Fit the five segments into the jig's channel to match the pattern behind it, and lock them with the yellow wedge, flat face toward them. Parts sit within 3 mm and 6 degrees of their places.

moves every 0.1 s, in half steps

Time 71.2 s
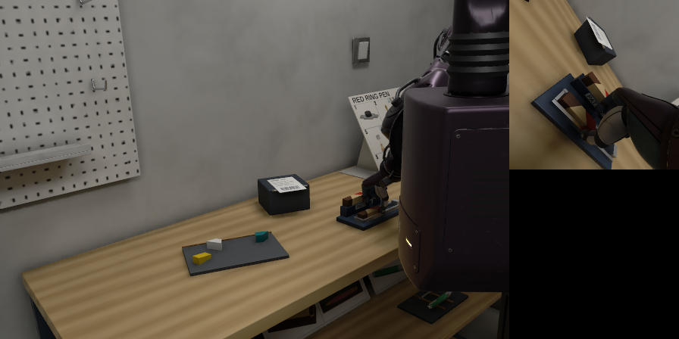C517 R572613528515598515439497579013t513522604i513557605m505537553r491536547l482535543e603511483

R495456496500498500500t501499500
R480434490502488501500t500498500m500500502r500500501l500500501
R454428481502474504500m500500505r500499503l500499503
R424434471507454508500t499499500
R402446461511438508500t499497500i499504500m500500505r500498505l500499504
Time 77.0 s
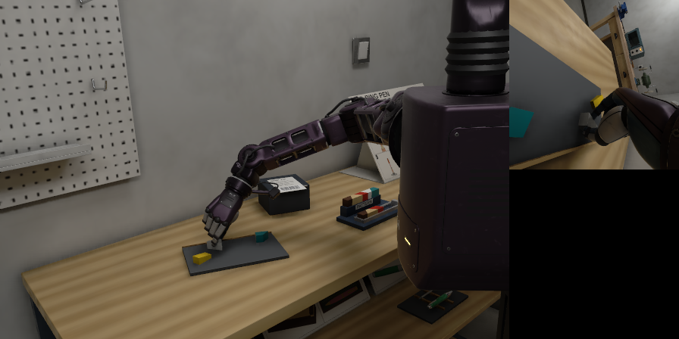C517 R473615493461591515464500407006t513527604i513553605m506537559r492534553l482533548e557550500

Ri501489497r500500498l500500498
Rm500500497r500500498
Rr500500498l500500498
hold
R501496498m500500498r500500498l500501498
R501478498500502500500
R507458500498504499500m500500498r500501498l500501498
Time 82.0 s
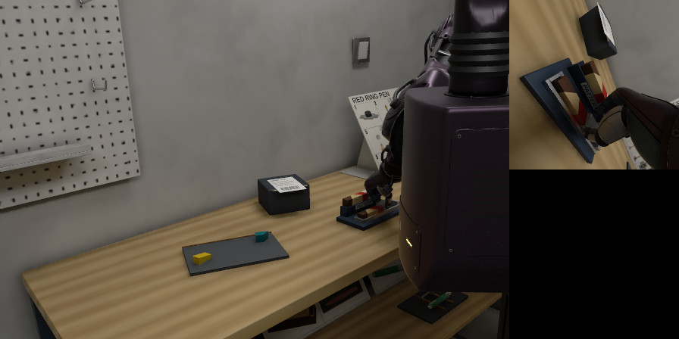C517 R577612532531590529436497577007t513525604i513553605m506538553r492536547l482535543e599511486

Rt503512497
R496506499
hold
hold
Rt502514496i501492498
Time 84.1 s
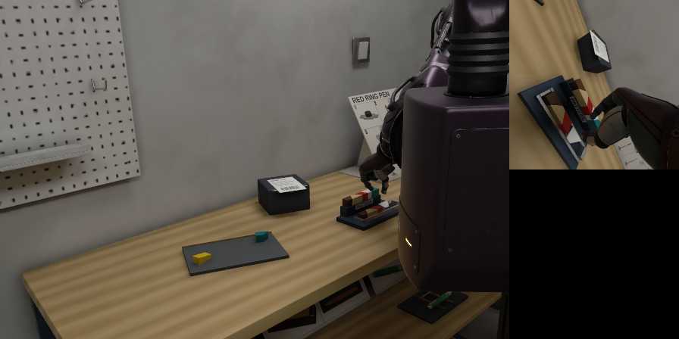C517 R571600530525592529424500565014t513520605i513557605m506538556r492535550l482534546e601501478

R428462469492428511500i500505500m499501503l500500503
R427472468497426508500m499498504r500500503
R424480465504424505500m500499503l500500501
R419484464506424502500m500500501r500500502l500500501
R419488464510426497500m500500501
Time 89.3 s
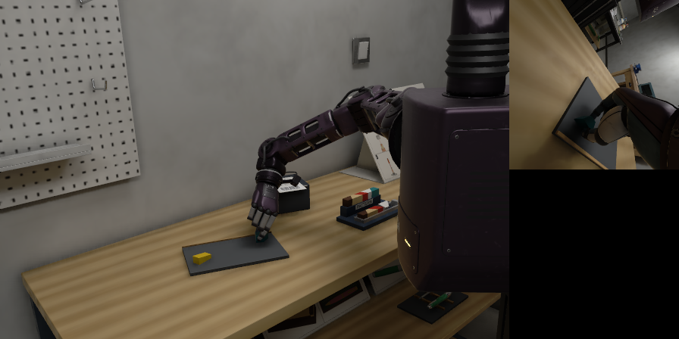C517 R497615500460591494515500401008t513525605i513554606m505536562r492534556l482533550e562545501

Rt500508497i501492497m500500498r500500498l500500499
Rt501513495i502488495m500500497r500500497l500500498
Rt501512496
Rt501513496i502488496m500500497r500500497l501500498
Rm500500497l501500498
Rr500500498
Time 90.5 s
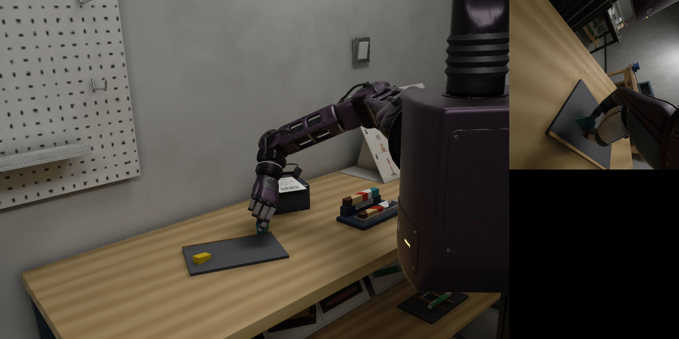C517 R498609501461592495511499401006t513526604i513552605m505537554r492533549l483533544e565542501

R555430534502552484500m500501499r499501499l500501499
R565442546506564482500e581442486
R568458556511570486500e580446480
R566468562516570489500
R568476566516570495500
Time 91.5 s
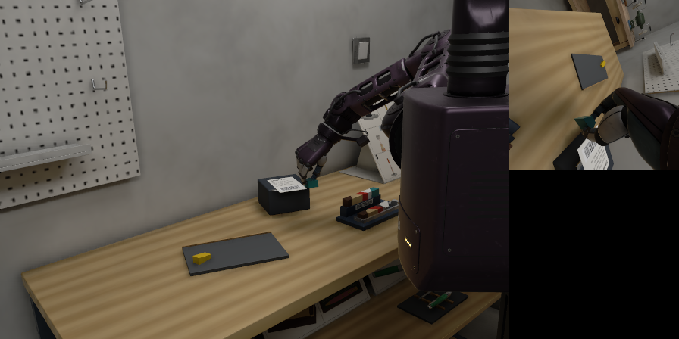C517 R529593529487591538419512443007t513526604i513552605m505538553r492535547l482535543e599517488

R584498535496570519500
R586500525491572518500
R589502512488572513500
R590504503486572509500
R588510496486572505500
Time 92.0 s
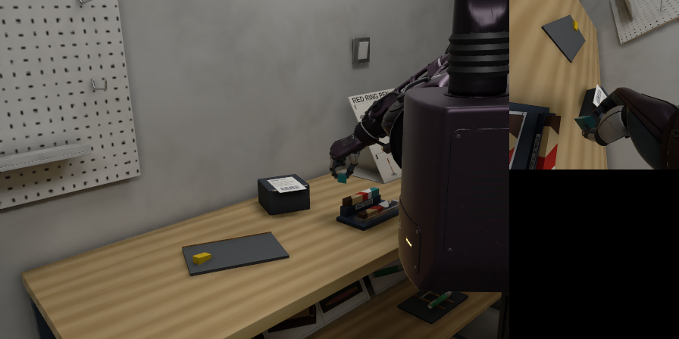C517 R553593536499593537400497505007t513526604i513552605m505538553r492535547l482535543e611513478

R588514496488574499500
R588520496492574494500
R583524500497572490500
R575534504504566491500
R567540510508558489500
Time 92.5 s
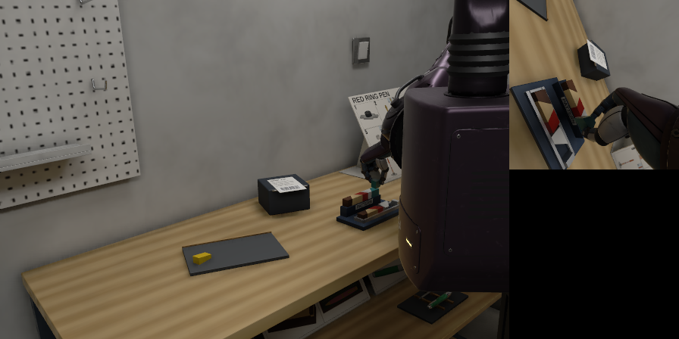C517 R575598535521594526421501562007t513526604i513552605m505538553r492535547l482535543e606503476

R549544512510544493500e473518532
R533544510509530494500
R512534504
R502520501502504497500
R498508499501500498500
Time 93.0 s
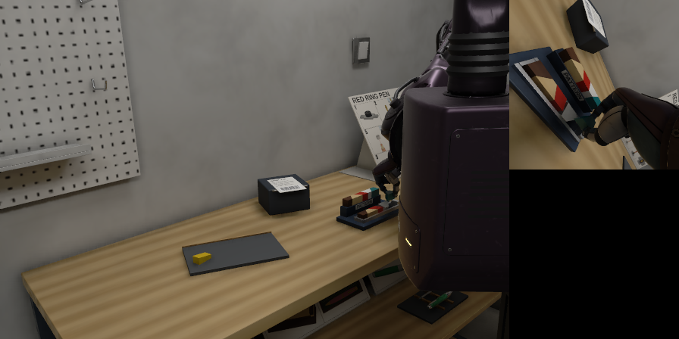C517 R583607537531592525437499578007t514526604i513552605m505538553r492535547l482535543e603508481

hold
hold
hold
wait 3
R494498498
hold
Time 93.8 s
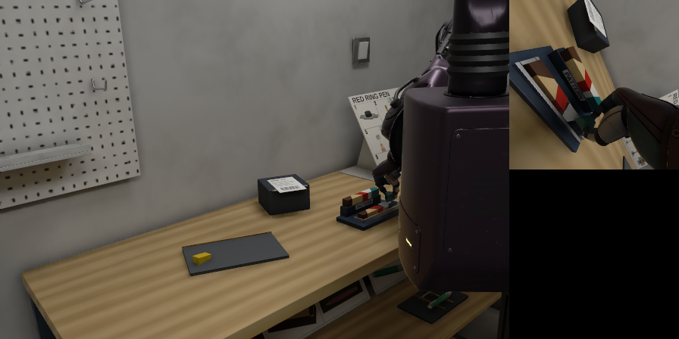C517 R583607537531592526437499578007t514526604i513552605m505538553r492535547l482535543e603508482

hold
Rt500513496r500501500
hold
hold
R504496501500498497500
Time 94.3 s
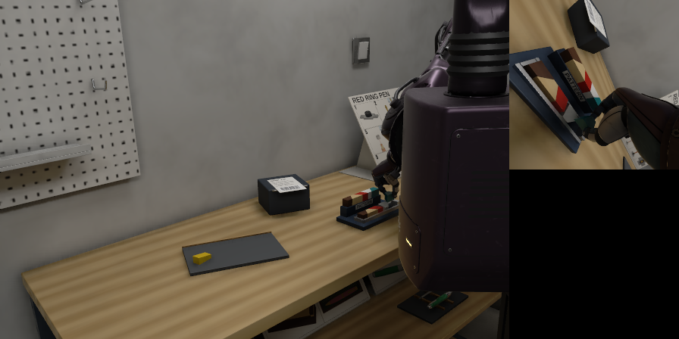C517 R583607537531592526437499578007t513526604i513552605m505538553r492536547l482535543e603508482

R509496504
R509504504500498497500
R505514504
R500518500
R498518499
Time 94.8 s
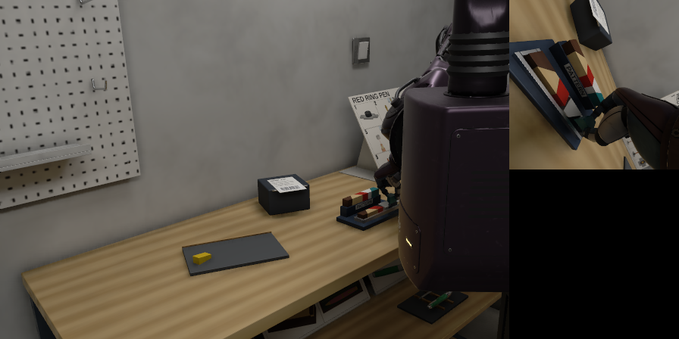C517 R585610538532591526436501577007t513526604i513552605m505538553r492536547l482535543e604510482

hold
hold
hold
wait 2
R500506497500502503500
R500510497501504506500
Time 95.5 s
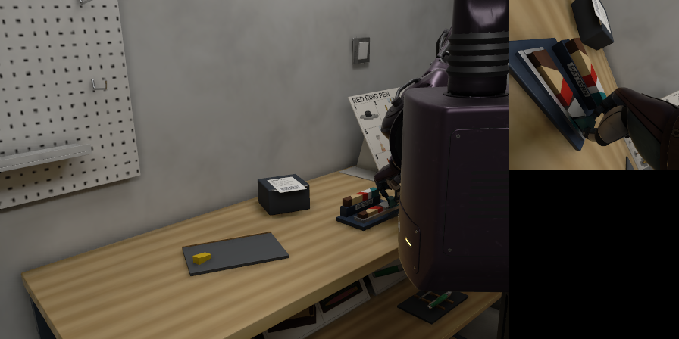C517 R585611538531592525437500578007t513526604i513552605m505538553r492536547l482535543e604511483

R500512497
R498510499
R497506498500502500500
R497502498
hold
hold
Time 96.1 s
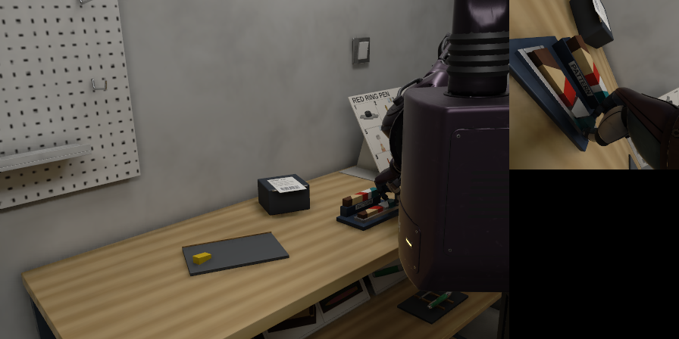C517 R585613538530592525439499579007t513526604i513552605m505538553r492536547l482535543e605514483

Rt501506498i501494498
Rt501500500i500499500
Rt500498500i500502500
Rt500496500i500504500
Rt500491500i500510500m500500502r500500501l500500501
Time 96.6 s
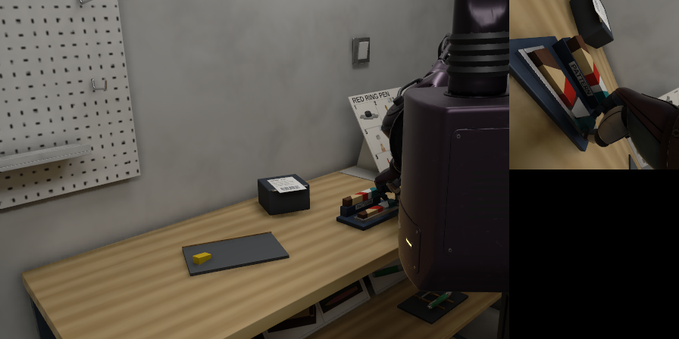C517 R585613538530592525439499579009t513524605i513554605m505538553r492536547l482535543e605514483

Ri500511500m500500503r500497503l500499504
Ri500510500m500500505r500498505
Rt500498500i500502500m500500505r500499503
Rm500500505r500500502l501498503
Rm500499504r500500502l501499503
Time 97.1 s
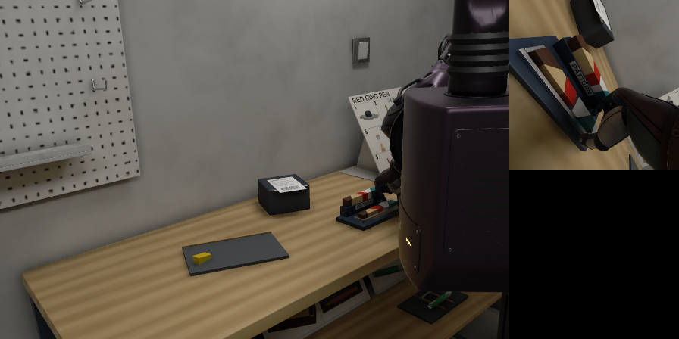C517 R585613538530592525438499579022t513516605i513563605m505537559r492534551l482533547e605514483

Rm500499503
Rr500500502
Rr500500502l500500501
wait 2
R492498491503500502500r500500501
R483498482509500504500
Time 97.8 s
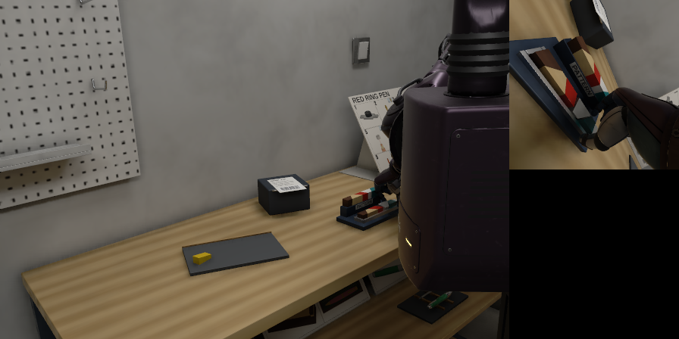C517 R584613537529592526438497579022t513516605i513563605m505536562r492533555l482532550e605514483

R475496474514498508500
R472496471516498509500
R474498475514498508500
R480500480512500507500
R485500486508500506500
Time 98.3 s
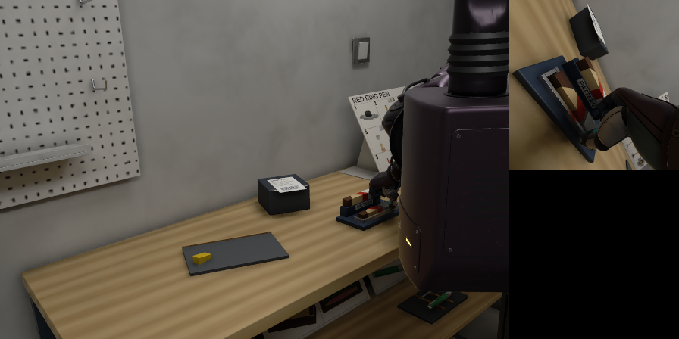C517 R578613532523590537438484577022t513516605i513563605m505536562r492533555l482532550e611518480

R488498489
R495498494502500501500
hold
R498500499
Rt500505500i500496500
hold
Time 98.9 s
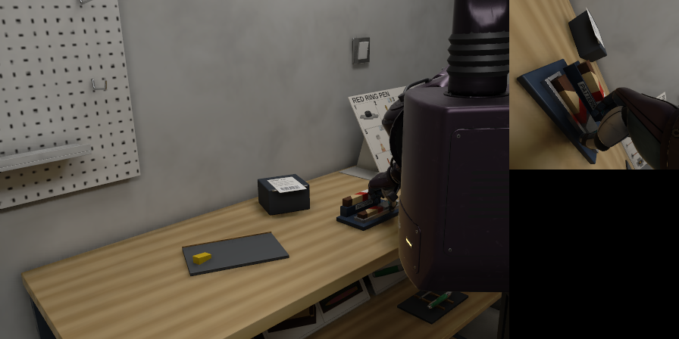C517 R578613532522590538439483577021t513516605i513563605m505536562r492533555l482532550e612519480

Rt500505500i500496500
Rt500504500i500496500
Rt500504500i500496500
Rt500504500i500496500
Rt500504500i500496500
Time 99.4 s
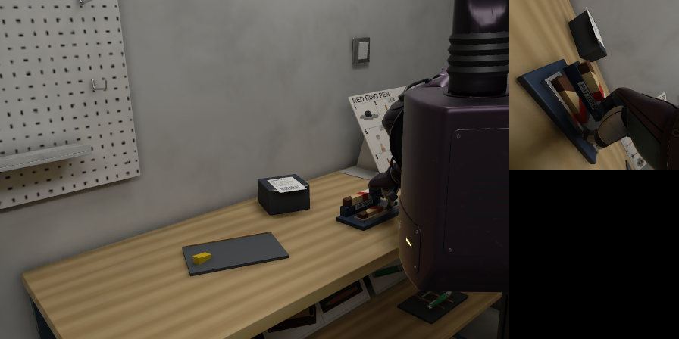C517 R578613532522590538439483577011t513523605i513556605m505536562r492533555l482532550e612519480

Rt500505500i500496500
Rt500505500i500496500
Rt500502500i500499500
Rt501506498i501495498m500500499r500500499
Rt501511497i501490497m500500497r500500498l500500498
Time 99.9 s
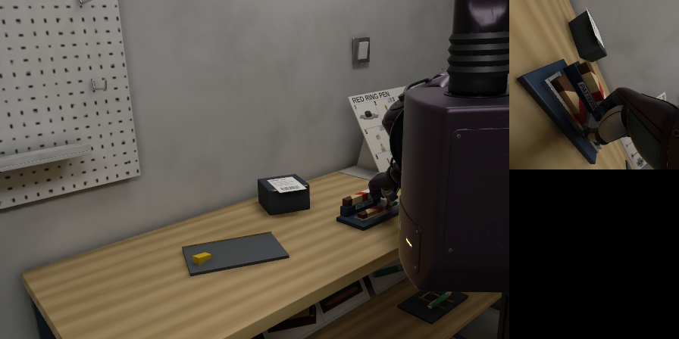C517 R578613532522590538439483577008t513525605i513554605m505536562r492533555l482532550e612519480

Rt501513496i501488496r500500497l501500498
Rt501512496m500500497
Rt501512496i502488496m500500497r500500498l501501498
Rr500500498
Rt501508498i501492498m500500497r500500498l500500498
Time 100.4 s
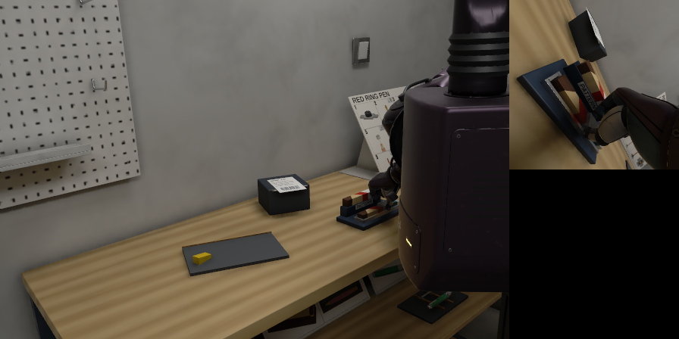C517 R578613532522590538439483577006t512526604i513553605m506537557r492533551l483533546e612519480

Rt501505499i501495499r500500498l500500498
R497498498497500498500r500501498
R497498500491498496500l500501499
R496498502485496494500
R495498504480496493500
R495498504482498491500
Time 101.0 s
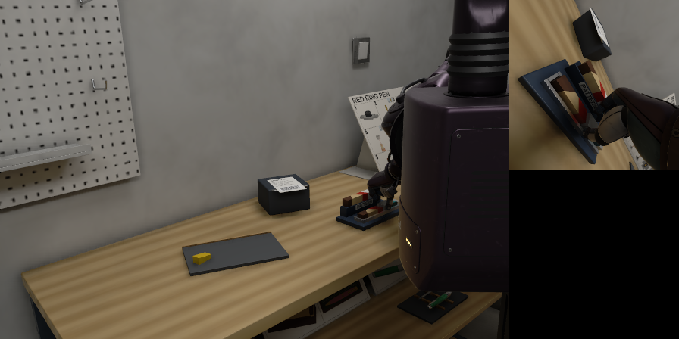C517 R577613532525592530437492577007t513525605i513553605m506537555r492534549l482534545e608515481

R495500504482498491500
R495500504483498490500
R496502502484498491500
R494502501489500492500
Rt500507498m500500501
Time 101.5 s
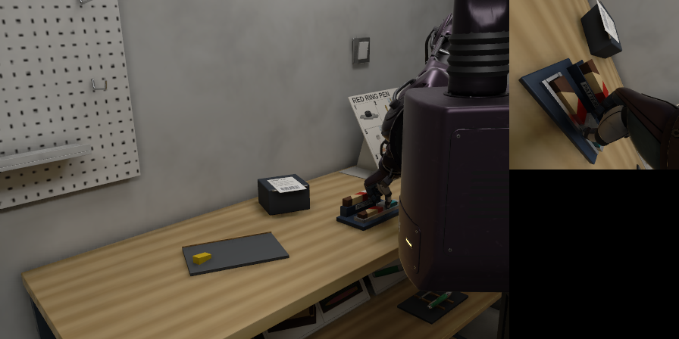C517 R577613532531593518436507576007t513525605i513553605m506537555r492534549l482534545e599510485

Rt501509498i501493498r500501500
Rt501510497i501492498m500501499r499501499
Rt501511497i501491498l500501499
Rt501512496i502490497m500500498r500501498
Rt501513496i502489496m500500498l500501499
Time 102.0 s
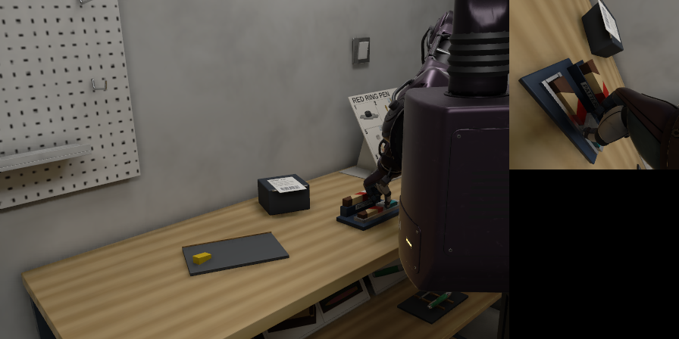C517 R577613532532593517436508576007t513526605i513553605m506537554r491535548l482535544e598509486

Rl500500499
Rm500501499
hold
R498502496503500500500
R496502495507502500500
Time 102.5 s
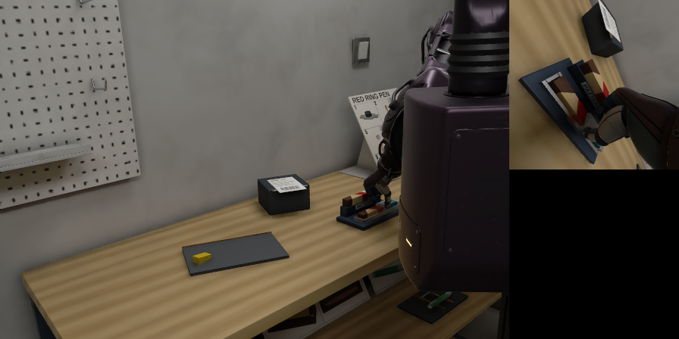C517 R577613532532593518436507577007t513526604i513553605m506538553r492536547l482535543e598509486

hold
Rt501510498i502492498
Rt500503499i500497499
Rt500499500i500501500
Rt500497500i500503500
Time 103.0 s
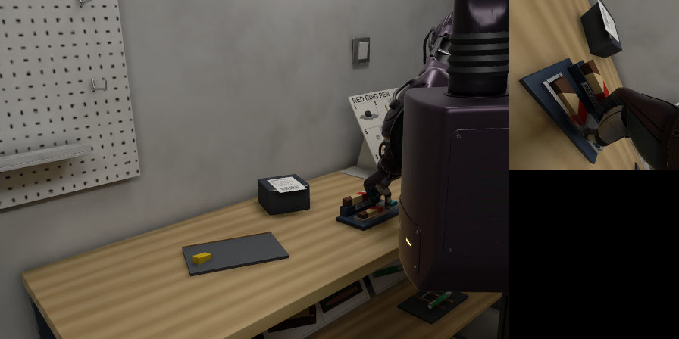C517 R577613532532593520437505577009t513524605i513553605m506538553r492536547l482535543e599510486

Rt500496500i500506500
hold
hold
Rt500498500m500499503r500499502l500499502
Rm500499504r500499504l500499503
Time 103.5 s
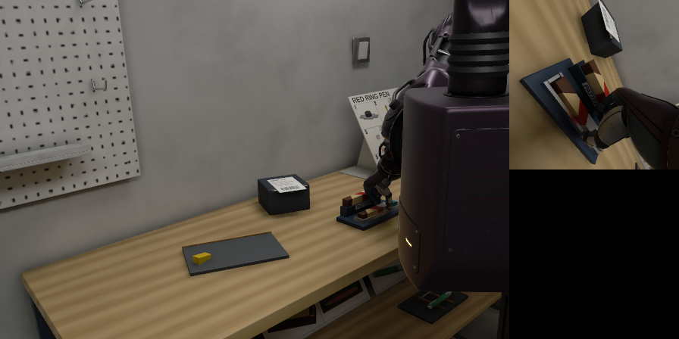C517 R577613532532593520437505577015t512520605i513558605m506537554r492535548l482534544e599510486

Rm500499504
Ri500501501r500500502
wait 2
Rm500500502r500500501l500500501
R503500502m500500503r500499503l501499502
R511500508503500500500m500500504l501499502
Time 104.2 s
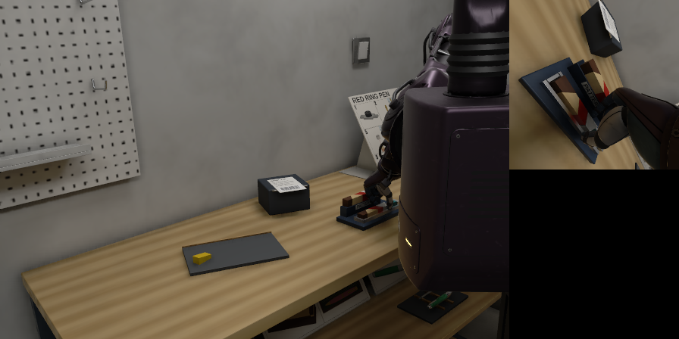C517 R577613533532593520437505577016t512519605i513559606m506537559r492534553l482533547e599510486

R519500514506500499500l501499502
R526498519507502500500r500500502
R527498520507502500500m500500501l500500501
R525498516507502500500l500500501
R517498510
